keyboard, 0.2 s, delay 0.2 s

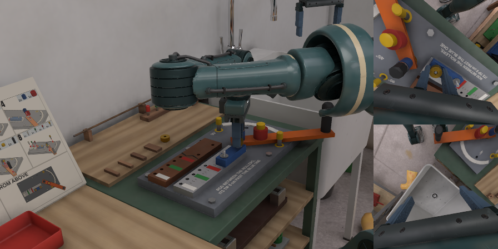R 375 317 1303, 0 100 0, -97 0 -26, 110. L 109 526 1019, 1 100 0, -28 1 -96, 27. Base. Camera 581, -2 42 91, 100 5 0

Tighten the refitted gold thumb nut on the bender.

L> e24 x27
